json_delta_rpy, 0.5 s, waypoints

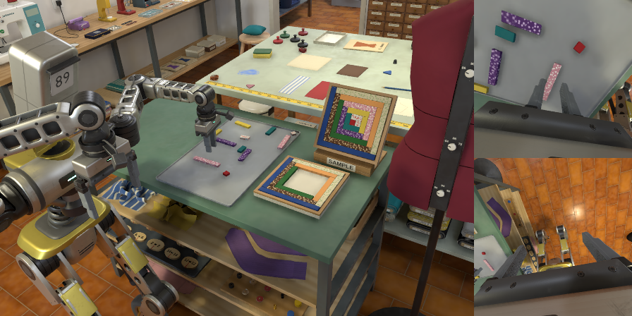R 394 -86 369, 0 0 -100, 0 -100 0, 110. L 155 506 87, 0 0 -100, 19 -98 0, 29. Base. Camera 1053 -487 927, -51 65 -56, 82 57 -8

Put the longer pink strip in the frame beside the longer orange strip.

{"right": {"position": {"x": 0.0, "y": 0.1, "z": 0.2}}, "left": {"position": {"x": -31.0, "y": -4.6, "z": -0.9}, "rotation": {"roll": -0.2, "pitch": 0.1, "yaw": -8.3}}, "base": {"forward": -0.1, "left": 0.0, "turn_left": 0.0}}
